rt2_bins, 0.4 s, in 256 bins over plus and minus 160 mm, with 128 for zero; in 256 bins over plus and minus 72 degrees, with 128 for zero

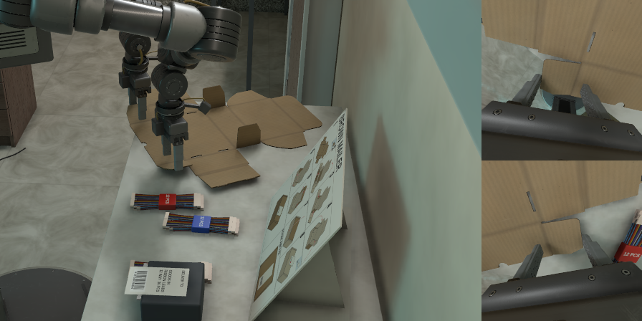R 394 -161 35, 0 -5 -100, 1 -100 5, 71. L 391 117 35, 0 5 -100, 2 -100 -5, 71. Base. Camera -103 -1603 1010, 36 76 -54, 91 -41 3

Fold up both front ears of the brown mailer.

0 129 102 119 150 129 128 152 128 154 119 106 128 128 152 128 128 128
